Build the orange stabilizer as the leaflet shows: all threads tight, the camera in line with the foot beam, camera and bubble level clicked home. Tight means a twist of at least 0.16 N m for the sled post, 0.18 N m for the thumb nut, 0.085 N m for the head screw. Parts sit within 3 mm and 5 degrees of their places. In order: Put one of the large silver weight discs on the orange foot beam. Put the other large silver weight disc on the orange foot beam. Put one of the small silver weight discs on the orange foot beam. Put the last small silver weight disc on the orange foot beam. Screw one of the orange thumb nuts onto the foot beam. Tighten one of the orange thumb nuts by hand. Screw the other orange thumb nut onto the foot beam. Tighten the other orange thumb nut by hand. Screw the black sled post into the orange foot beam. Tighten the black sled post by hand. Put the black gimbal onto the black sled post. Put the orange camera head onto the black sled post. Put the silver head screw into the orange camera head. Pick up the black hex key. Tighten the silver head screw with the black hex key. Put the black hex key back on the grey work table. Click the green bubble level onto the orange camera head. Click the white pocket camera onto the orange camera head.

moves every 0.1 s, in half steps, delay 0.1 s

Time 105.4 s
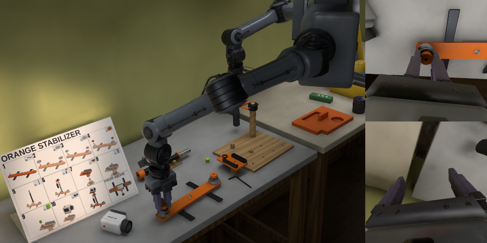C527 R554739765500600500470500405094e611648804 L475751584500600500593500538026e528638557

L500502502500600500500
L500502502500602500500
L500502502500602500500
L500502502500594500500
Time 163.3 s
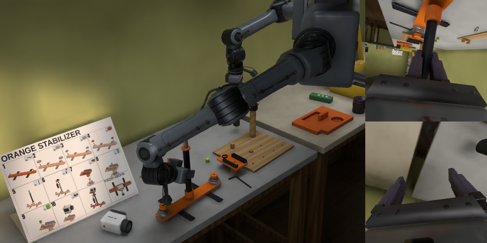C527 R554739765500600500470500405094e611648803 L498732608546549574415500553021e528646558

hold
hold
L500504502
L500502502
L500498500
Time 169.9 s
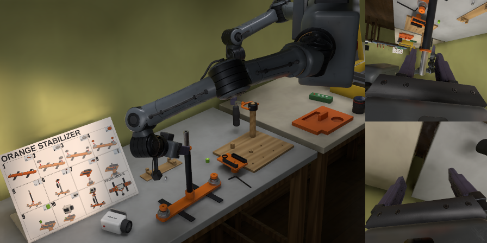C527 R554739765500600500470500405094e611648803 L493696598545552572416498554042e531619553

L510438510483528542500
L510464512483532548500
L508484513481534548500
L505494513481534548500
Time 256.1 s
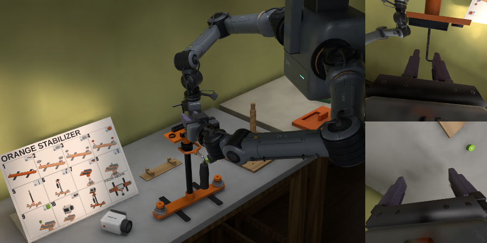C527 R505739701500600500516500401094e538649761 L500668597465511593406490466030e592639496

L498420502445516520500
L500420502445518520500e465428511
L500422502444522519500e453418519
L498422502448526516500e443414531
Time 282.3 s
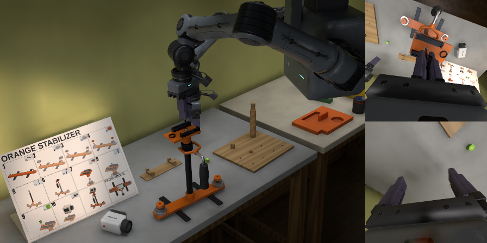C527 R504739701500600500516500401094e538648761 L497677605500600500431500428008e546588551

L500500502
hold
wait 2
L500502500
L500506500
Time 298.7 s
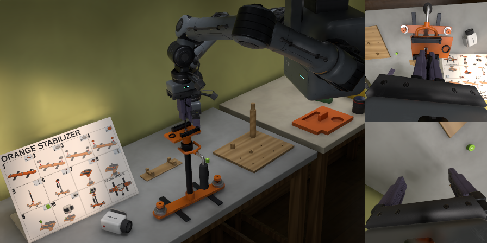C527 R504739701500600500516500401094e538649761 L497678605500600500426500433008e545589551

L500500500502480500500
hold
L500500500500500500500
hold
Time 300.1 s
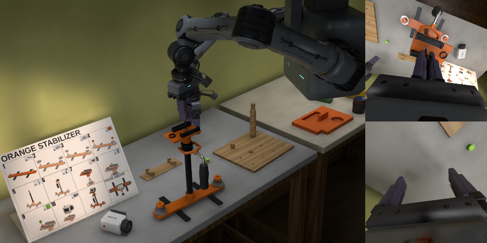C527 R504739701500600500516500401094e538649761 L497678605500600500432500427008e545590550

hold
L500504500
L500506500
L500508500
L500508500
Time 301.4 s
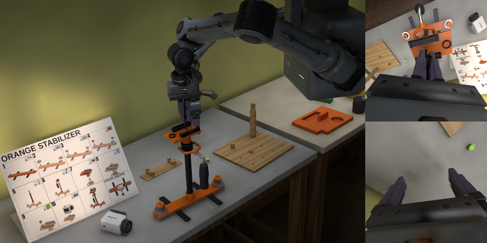C527 R504739701500600500516500401094e538648761 L497680605501600500400500503008e547584554

L500502500500606502500
L500502500500606500500e512478522
L500502502500606500500
L500502502500606500500e504490509
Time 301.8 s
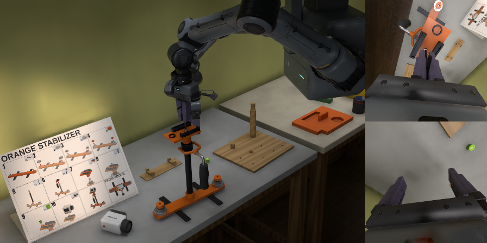C527 R504739701500600500516500401094e538649761 L497680605500600500434500575008e550579558

L500502502500606500500e501496504
L500502502500606500500e500500500
L502502502500606500500
L502502500500606500500e500498502
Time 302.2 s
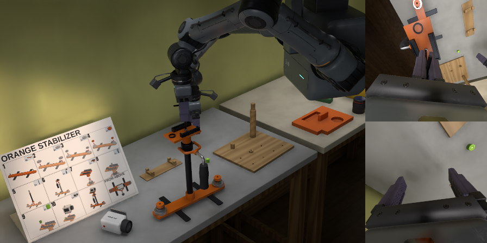C527 R504739701500600500516500401094e538648761 L497680605500600500521500598008e550578559

L502502500500606500500e497504494
L502502500500606500500e500502498
L502502500500606500500e500502498
L502502500500604500500e500502500
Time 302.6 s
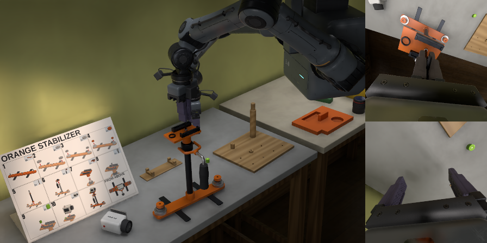C527 R504739701500600500516500401094e538649761 L497680605500600500580500560008e550579558

L502502500500606500500e498502500
L502502500500606500500
L502502500500606500500e500498502
L502502500500606500500e497506496
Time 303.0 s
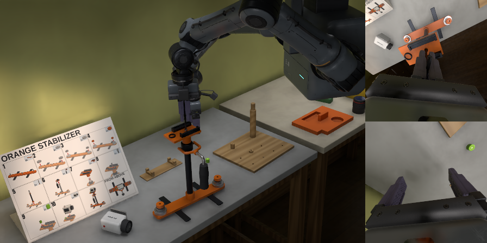C527 R504739701500600500516500401094e538648761 L497680605500600500598500482008e551578559

L502502498500606500500e500502500
L502502498500602500500
L500502498498588500500
L500502500498572500500
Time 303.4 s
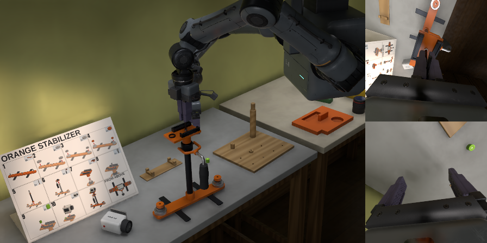C527 R504739701500600500516500401094e538649761 L498680605500600501557500418008e552576560

L500502500500564500500e517470536
L500502500500544500500e522466541
L500502500500518500500
hold
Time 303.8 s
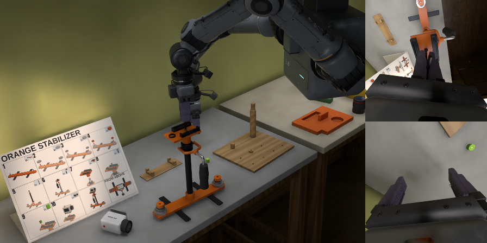C527 R504739701500600500516500401094e538648761 L498680605500600500520500402008e555571567

hold
L500502500500488500500
L500500498500480500500
L500498500500486500500
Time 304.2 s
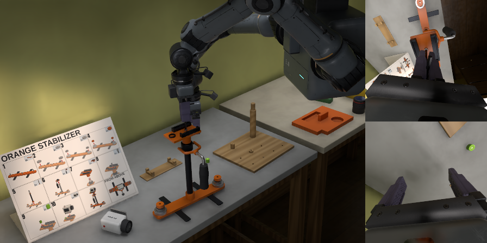C527 R504739701500600500516500401094e538648761 L498680605500600500524500403008e555572566

L500496500
L500492500
L500492500500492500500
L500496500500454500500
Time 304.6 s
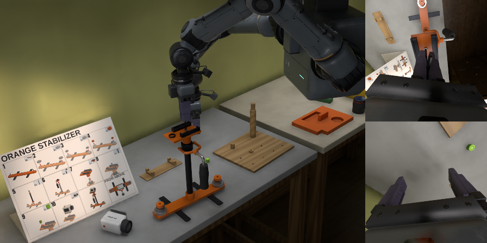C527 R504739701500600500516500401094e538648761 L498679605500600500529500404008e555571566

L498498500500416500500
L498500502500400500500e482528469
L498500500500396500500
L498500500500396500500
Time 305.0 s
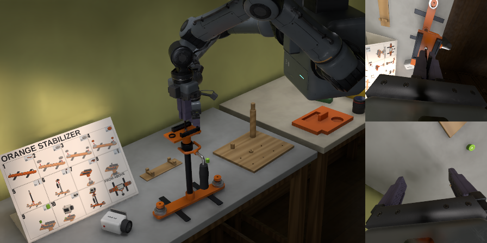C527 R504739701500600500516500401094e538649761 L497678605500600500580500440008e552577560

L500500500500398500500
L498500500498398500500
L498500498498396500500
L500500498500396500500
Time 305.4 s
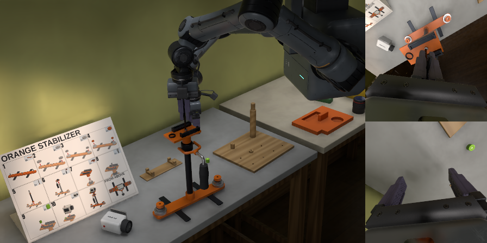C527 R504739701500600500516500401094e538649761 L497678605500600500599500516008e549582556

L500500500500396500500
L500500500500396500500
L500500498500398500500e492516489
L500500498500398500500e495510493
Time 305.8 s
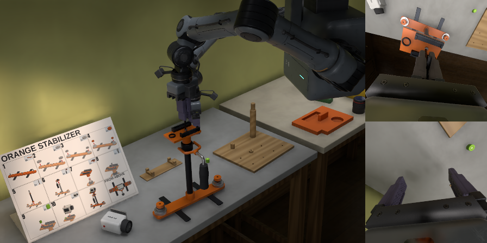C527 R504739701500600500516500401094e538648761 L497678605500600500557500582008e546587552

L500500500500396500500
L500500500500396500500
L500500498500396500500e497510494
L502500498500396500500e503494504
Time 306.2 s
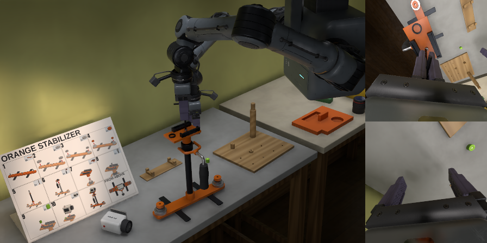C527 R504739701500600500516500401094e538649761 L497678605500600500480500598008e545590550

L502500500500396500500e502494502
L502502500500396500500e500496502
L502500500500396500500e500498502
L502500500500396500500e500504498
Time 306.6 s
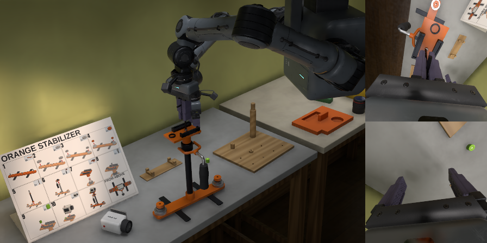C527 R504739701500600500516500401094e538648761 L497678604500600500415500553008e545589550

L500500500500396500500e500500500
L500500500500396498500
L500500502500398500500e500498502
L502500502500398500500e502496502
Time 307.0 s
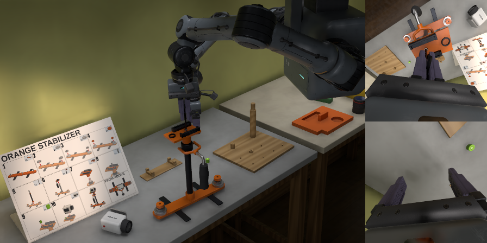C527 R504739701500600500516500401094e538648761 L497678604500600500403500476008e545590550

L502498502500404500500e505492503
L500500500500440500500
L500500500500480500500
hold
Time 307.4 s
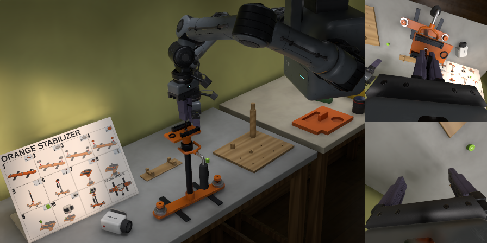C527 R504739701500600500516500401094e538649761 L498678605500600500430500428008e545589551

hold
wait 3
L500500502
Le503494504
hold
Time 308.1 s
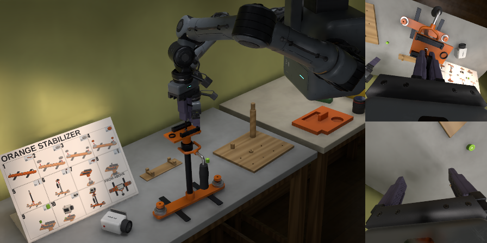C527 R504739701500600500516500401094e538649761 L498678605500600500431500428008e546588551

hold
hold
L500502500
L500506500
L500508500
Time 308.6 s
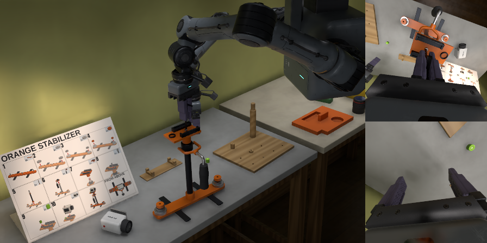C527 R504739701500600500516500401094e538649761 L498679605500600500431500428008e546589551

L500508500
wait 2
L500506500
L500502500
L500500502
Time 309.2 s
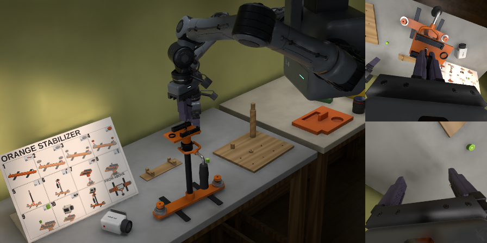C527 R504739701500600500516500401094e538649761 L498679605500600500431500428008e545589551

L500496502
L500496500
hold
hold
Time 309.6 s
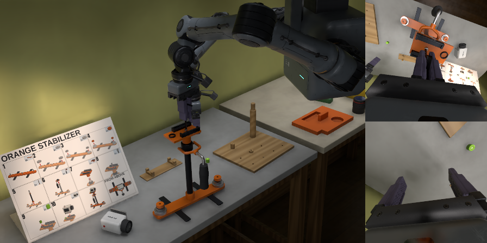C527 R504739701500600500516500401094e538649761 L498678605500600500431500428008e546588551

hold
L500500498
L499500496
hold
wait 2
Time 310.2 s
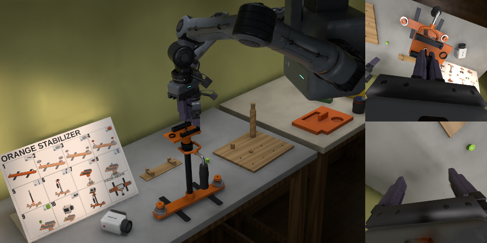C527 R504739701500600500516500401094e538649761 L498678605500600500431500428008e546588551

hold
L498500500
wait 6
L502502502
L502506502
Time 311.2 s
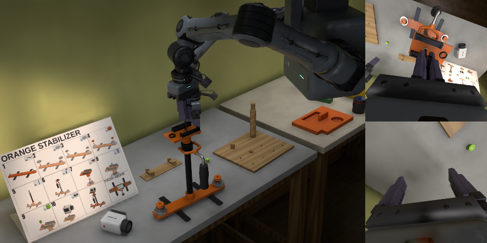C527 R504739701500600500516500401094e538649761 L498679605500600500431500428008e546589551

L500508500
L500508498500498500500
L500508500
hold
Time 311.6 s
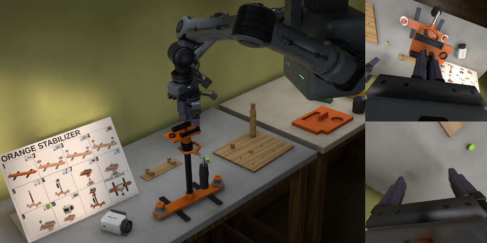C527 R504739701500600500516500401094e538649761 L497679605500600500431500427008e545589551

hold
L500506500
L500502500
L502500500
L500496500
hold
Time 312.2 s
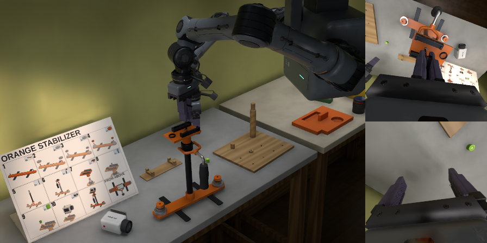C527 R504739701500600500516500401094e538649761 L498679605500600500431500427008e546589551

hold
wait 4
L498500500
hold
hold
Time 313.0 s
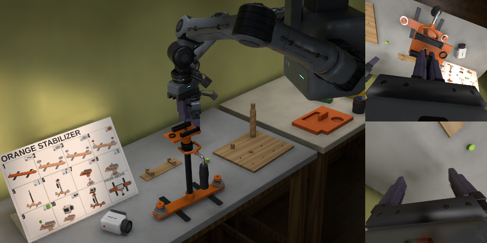C527 R504739701500600500516500401094e538649761 L497678605500600500431500427008e545589551

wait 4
L502502500
L502506500
L500508500
L500508498
hold
